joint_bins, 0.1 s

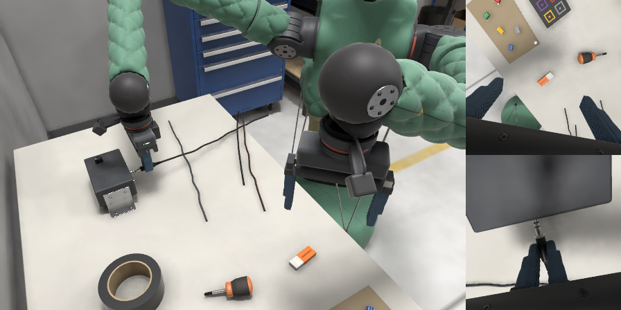R joints -32 124 23 106 115 -70 73, 717 -494 54, 0 0 -100, -71 -71 0, 11. L joints 96 9 -65 63 82 -116 53, 916 -52 241, 0 0 -100, 0 -100 0, 110. Torso joints 482. Camera 1286 -86 640, -73 -23 -65, -28 96 -2

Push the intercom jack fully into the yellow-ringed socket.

128 128 128 127 128 128 127 0 128 128 128 128 128 128 128 255 128
